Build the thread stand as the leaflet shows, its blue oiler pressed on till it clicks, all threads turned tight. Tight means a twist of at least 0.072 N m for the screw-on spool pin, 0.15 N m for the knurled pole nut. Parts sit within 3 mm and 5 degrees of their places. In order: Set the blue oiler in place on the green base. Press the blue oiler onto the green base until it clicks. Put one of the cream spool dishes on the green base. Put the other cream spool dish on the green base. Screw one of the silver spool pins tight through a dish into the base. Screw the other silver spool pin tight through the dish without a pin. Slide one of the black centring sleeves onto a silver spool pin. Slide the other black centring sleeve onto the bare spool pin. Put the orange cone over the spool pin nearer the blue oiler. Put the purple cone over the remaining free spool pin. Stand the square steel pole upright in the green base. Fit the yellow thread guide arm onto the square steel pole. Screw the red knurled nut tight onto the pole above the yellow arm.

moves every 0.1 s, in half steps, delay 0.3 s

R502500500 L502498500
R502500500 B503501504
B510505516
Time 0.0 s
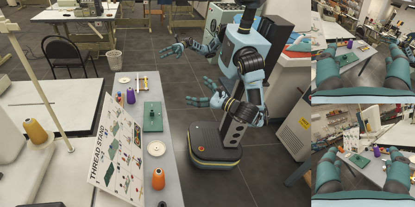C541 R523627516437507423427530562112t519434631i519566631m481566631r481434631e614657596 L548619408430507571565465568112t519566631i519434631m481434631r481566631e633662409

B519510531
L494504497 B527515545
B534520557
B539523565
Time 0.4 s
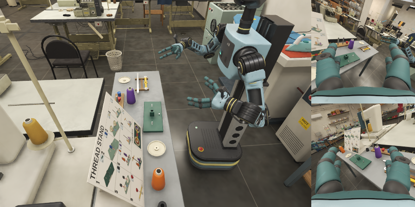C541 R519626509441507420425530558112t519434631i519566631m481566631r481434631e605657593 L549618403427507568562466571112t519566631i519434631m481434631r481566631e633662407

B542524570
B542525571
B541524568
B537521562
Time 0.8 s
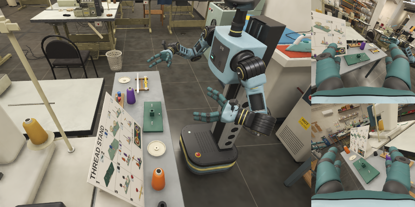C541 R501627477457507410415530543112t519434631i519566631m481566631r481434631e571658577 L551619378415507553547465581112t519566631i519434631m481434631r481566631e633662399

B531518553
B524514540
B515508525
B506503511
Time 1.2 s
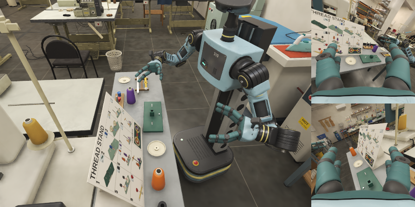C541 R490627439476507403408530525112t519434631i519566631m481566631r481434631e541658554 L560619353406507534530465589112t519566631i519434631m481434631r481566631e635662391

hold
hold
hold
hold
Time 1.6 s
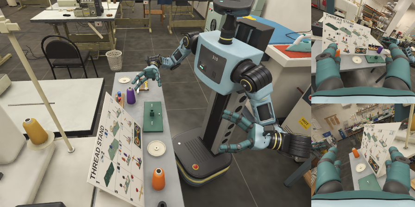C541 R490626434479507402407530522112t519434631i519566631m481566631r481434631e534657548 L562619350405507531527465590112t519566631i519434631m481434631r481566631e636662389

hold
hold
hold
R499484504508500499500t500512500i500488500m500488500r500512500
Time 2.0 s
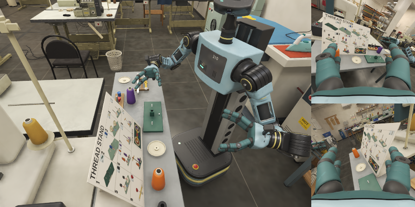C541 R490627434479507402407530522112t519434631i519566631m481566631r481434631e534658547 L562619350405507531527465590112t519566631i519434631m481434631r481566631e636662389

R497470510517502496500
R486456526531506492500t500511500i500489500m500489500r500511500
R473452547544508490500t500510499i500490499m500490499r500510499
R458458569557510486500t500511500i500490500m500490500r500510500
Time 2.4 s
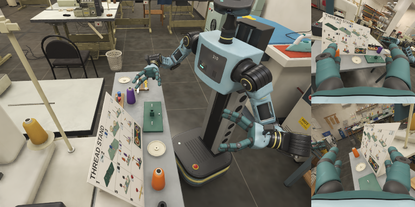C541 R489625434479511403408530523099t519443632i519558632m481558632r481442632e531657547 L562619350405507531527465590112t519566631i519434631m481434631r481566631e636662389

R450468584567512483500t500511500i500489500m500489500r500511500
R445480589574514480500t500512500i500489500m500489500r500511500
R442490591576514477500t500511500i500489500m500489500r500511500
R441500586576514475500t500512500i500489500m500489500r500511500
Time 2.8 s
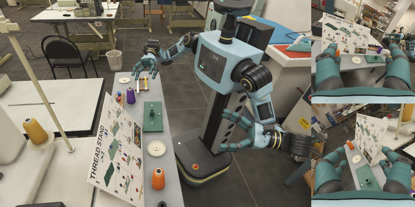C541 R483619444476542413412528537075t519455631i519547631m481547631r481453631e515645548 L562619350405507531527465590112t519566631i519434631m481434631r481566631e636662389

R441508585577514473500t500511500i500489500m500489500r500511500e437404473
R440518582577514473500t500505500i500489500m500489500r500511500e449400478
R438526580575512470500t500505500i500495500m500495500r500505500e458402480
R436536580573512470500t500501500e467412477
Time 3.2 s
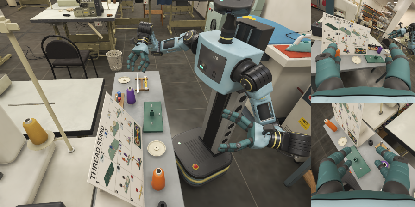C541 R472619460479579443419519556049t519469631i519534632m481534632r481466632e501627546 L561619350405507531527465590112t519566631i519434631m481434631r481566631e636662389

R436546578567512471500t500507499i500492498m500492498r500508498e475432474
R437558574554510477500t500501499i500498499m500498499r500502499e488448488
R438570568537508485500t500506499i500491498m500491498r500509498e497460504
R441582560519504493500t500498500i500501500m500501500r500499500e507472521
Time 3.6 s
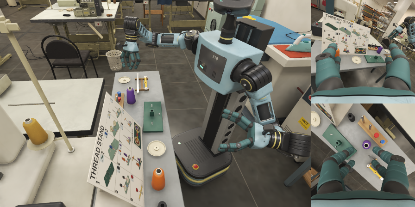C541 R462625475494598483426507567038t519474631i519528631m481528631r481472631e495611542 L562619350405507531527465590112t519566631i519434631m481434631r481566631e636662389

R446592551i500501501m500501501r500499501e511494524
R454600538i500503501m500503501r500497501
R462608523
R470614510
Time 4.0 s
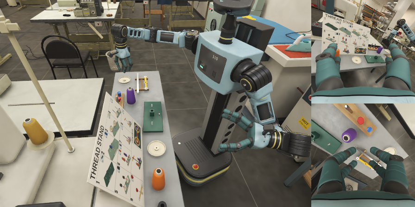C541 R451638486501600500429501570033t519475631i519524630m481524630r481476630e496606544 L562619350405507531527465590112t519566631i519434631m481434631r481566631e636662389

R480614499
R489604492
R495588491
R499566494
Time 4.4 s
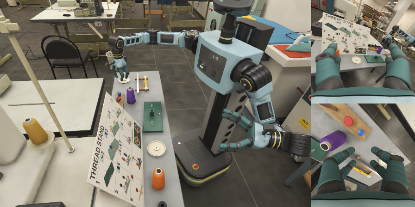C541 R445657489501600500429501571035t519474631i519526631m481526631r481474631e496611545 L561619350405507531527465590112t519566631i519434631m481434631r481566631e636662389

R503544496
R502524498
R502510500
hold
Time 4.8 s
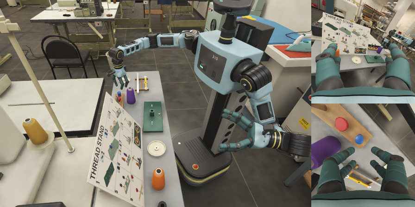C541 R444670488501600500429501570036t519474631i519526631m481526631r481474631e497615544 L561619350405507531527465590112t519566631i519434631m481434631r481566631e636662389

hold
hold
hold
hold
R504498501
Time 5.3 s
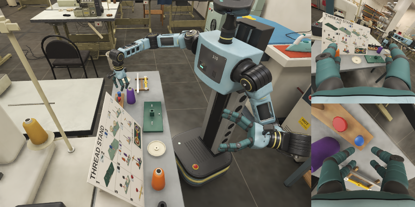C541 R444671488500600500429500570036t519474631i519526631m481526631r481474631e497616544 L562619350405507531527465590112t519566631i519434631m481434631r481566631e636662389

hold
hold
R502498502
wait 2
R499480492
R498466484502498502500
R497470477
R497490481
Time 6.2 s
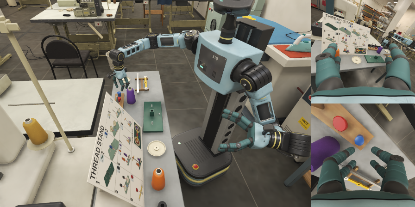C541 R444671488500600500429500570036t519474631i519526631m481526631r481474631e497616544 L562619350405507531527465590112t519566631i519434631m481434631r481566631e636662389

R500514488500498500500
R501526496e497502493
R502522500
hold
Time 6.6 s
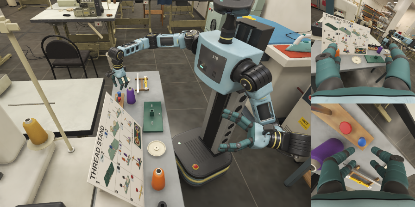C541 R444667485500600501428499569036t519474631i519526631m481526631r481474631e495615541 L562619350405507531527465590112t519566631i519434631m481434631r481566631e636662389

hold
hold
R500516500
R500532500
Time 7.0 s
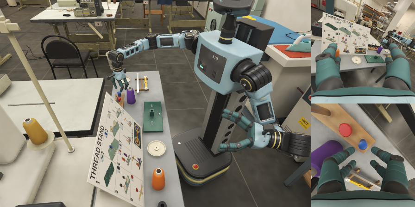C541 R444671484500600500427500569036t519474631i519526631m481526631r481474631e495615541 L562619350405507531527465590112t519566631i519434631m481434631r481566631e636662389

R502542500
R502538502
R502524500
R502512500
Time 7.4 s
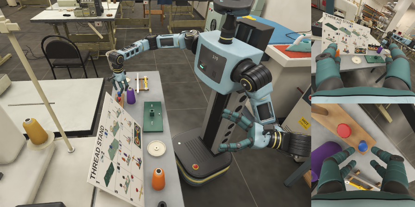C541 R443675484500600501428500569036t519474631i519526631m481526631r481474631e495617540 L562619350405507531527465590112t519566631i519434631m481434631r481566631e636662389

hold
Rt500505500i500494500m500494500r500506500
Rt500511500i500488500m500488500r500512500
Rt500511500i500488500m500488500r500512500
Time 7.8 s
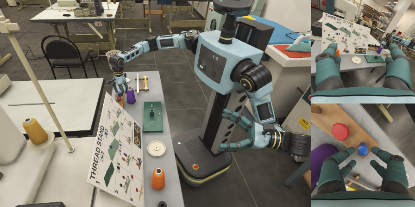C541 R444679484500600500428500569036t519474631i519526631m481526631r481474631e496618540 L562619350405507531527465590112t519566631i519434631m481434631r481566631e636662389

Rt500503500i500495499m500495499r500505499
Rt500511495i500482492m500483492r500517492
Rt500521489i500467481m500471482r500529482
Rt500526486i500461475m500466477r500534477
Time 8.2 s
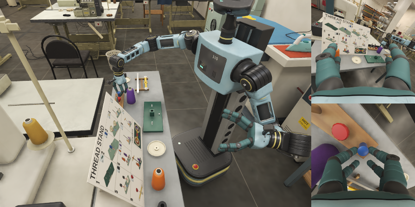C541 R444679484500600500427500569020t519482631i519518632m481515631r481485631e496618540 L562619350405507531527465590112t519566631i519434631m481434631r481566631e636662389

Ri500461475m500474482r500526482
Rt500526487i500460473m500474482r500526482
hold
hold
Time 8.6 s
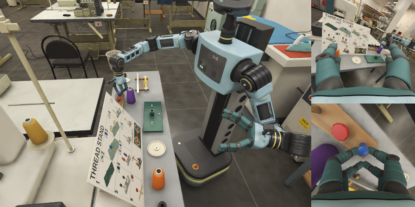C541 R443679484500600500427500569016t519484629i519517631m481505626r481495626e496618540 L562619350405507531527465590112t519566631i519434631m481434631r481566631e636662389

hold
R502476500500502500500
R502450500
R507414497500504500500
R515388492500504500500
R535372479500506500500
R558372464500508498500e492458497
